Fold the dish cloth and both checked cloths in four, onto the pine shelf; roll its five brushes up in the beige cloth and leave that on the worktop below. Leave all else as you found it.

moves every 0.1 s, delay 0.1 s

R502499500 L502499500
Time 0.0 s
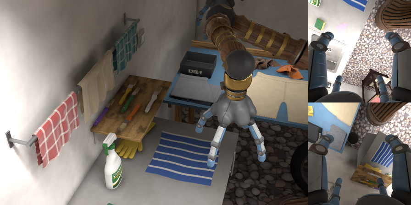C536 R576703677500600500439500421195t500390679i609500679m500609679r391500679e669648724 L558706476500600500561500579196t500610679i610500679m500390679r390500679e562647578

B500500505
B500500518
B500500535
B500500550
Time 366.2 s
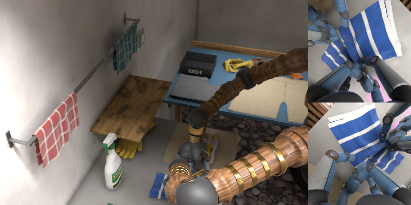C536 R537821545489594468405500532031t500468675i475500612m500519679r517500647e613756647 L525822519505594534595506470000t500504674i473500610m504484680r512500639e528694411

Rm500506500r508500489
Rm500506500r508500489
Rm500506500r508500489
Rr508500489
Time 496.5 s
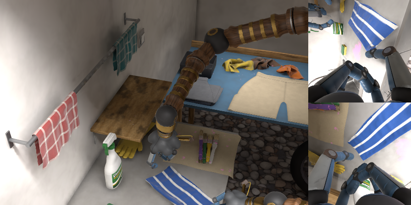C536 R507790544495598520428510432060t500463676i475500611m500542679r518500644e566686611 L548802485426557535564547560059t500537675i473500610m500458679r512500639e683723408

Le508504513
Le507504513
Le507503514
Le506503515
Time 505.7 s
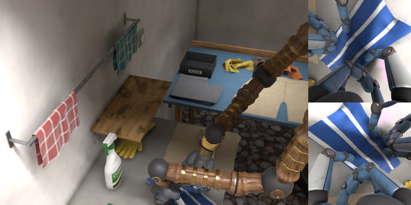C536 R537823535467593484436490576057t500465671i475500611m500542679r518500644e627739624 L517823519520593532564512424051t500529663i473500610m500459679r512500639e605753476

R500502501498500498500t500497505m499500500 L502504500501500501500m498493502
Lm498491502
R500503500t500496503m497501500 L501502500m498491502
Rt500495501 L501502500t500500501m498491502
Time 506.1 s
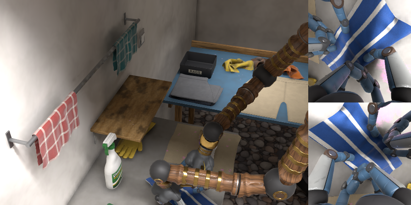C536 R537822535469593481436494577056t500466674i475500611m501542679r518500644e626738625 L517823519518592534564515424051t500529663i473500610m500458679r512500639e607753475

Rt500495499
Rt500494498 Lt500501501m498494502
Lt500501501m498496502
Rt500499500m497504503 L501502501t500501501m497499502
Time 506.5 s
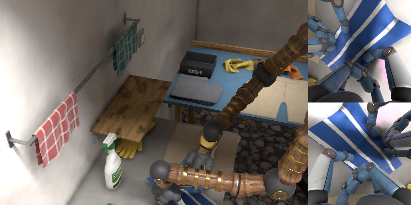C536 R536823535469593481436494576058t500463673i475500611m500541678r518500644e626738625 L517823519518592534564515424053t500529664i473500610m500456679r512500639e607753475

Rt500501502 Lt500501502m497501502
Rt500501503 Lm497502502
Rt500500503m496505503 Lt500501502m497502501
Rt500501502m496506502 Lt500501502
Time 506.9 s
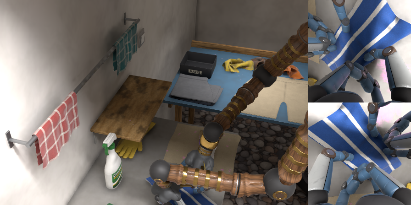C536 R537823535469593482436493576059t500463673i475500611m500541679r518500644e627738625 L517823519518592534564515424053t500530665i473500610m500457679r512500639e606753475

R500503500t500502502m496506502 Lt500501502
Rt500503500m496506501 Lt500501502m497501499
Rt500502499 Lt500501502m497500498
Rt500501497m496506500 L502503499499500499500t500502503
Rt500509498m498504500 Lm498500498
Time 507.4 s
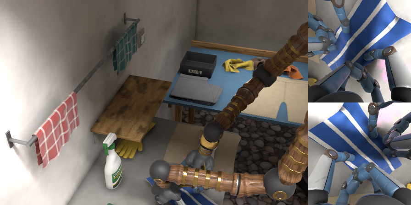C536 R537822535469593482436494576056t500467674i475500611m500542679r518500644e627738625 L517823519518592534563515424053t500530668i473500610m500458679r512500639e606753475

Rt500505505m499494501 Lt500504504m499500499
Rt500506505m500494501 Lt500505505m501500501
Rt500509502 Lt500506505
Rt500516496 Lt500507506
